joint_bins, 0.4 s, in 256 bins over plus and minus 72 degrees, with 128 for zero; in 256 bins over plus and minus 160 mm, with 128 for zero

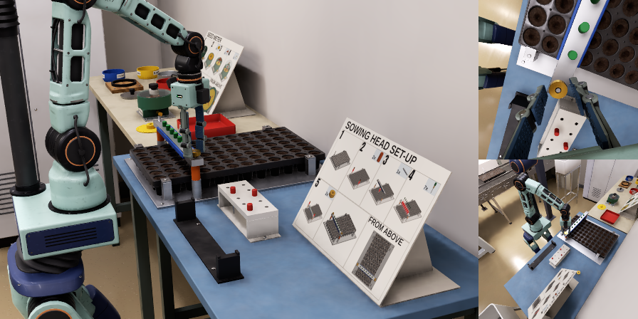R joints -11 2 10 123 -1 56 -105, 360 121 1032, 0 -1 -100, 81 59 0, 44. Torso joints 349. Base. Camera -147 -1669 1656, 31 89 -34, 94 -35 -4

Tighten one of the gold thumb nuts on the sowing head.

129 128 129 128 127 128 56 82 128 128 128 128
